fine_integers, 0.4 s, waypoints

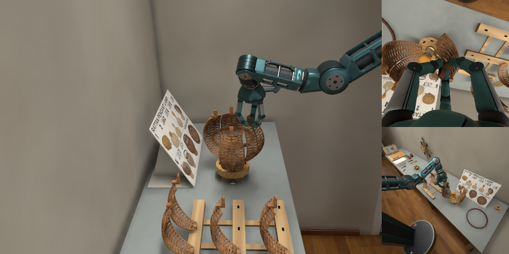R 551 242 274, 3 0 -100, -34 94 -1, 14, tips 0 -14 151, 15 9 152, -13 7 152. Base. Camera -116 1244 855, 62 -65 -44, -74 -67 -7
55110,24180,27377,-5401,30635,-77,1420,0,-1382,15132,1548,894,15213,-1257,726,15192,0,0,0

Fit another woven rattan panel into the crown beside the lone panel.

55333,24400,26865,-5396,30631,-85,0,0,494,14048,-1035,-597,13520,1236,-670,13397,-9,0,1
